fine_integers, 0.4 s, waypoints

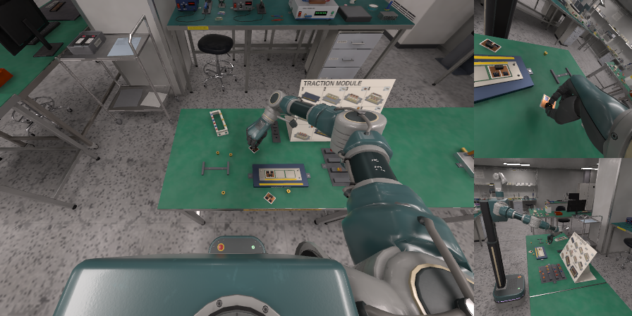R 545 -88 64, -6 7 -100, -61 79 9, 0, tips 15 34 124, 16 56 125, 7 44 71, -10 41 63, -21 39 57. Base. Head 0 60. Camera 121 -3 690, 49 0 -87, 0 -100 0
54495,-8783,6383,10082,-29397,-1367,36,1490,3437,12399,1604,5586,12549,658,4360,7061,-956,4066,6286,-2110,3932,5680,0,0,0,15,10500

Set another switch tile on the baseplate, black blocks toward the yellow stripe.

51590,-11144,6451,3185,-31333,-1303,0,1548,3644,12399,1591,5365,12475,655,4353,7043,-969,4097,6363,-2060,3924,5750,5,0,0,13,10499
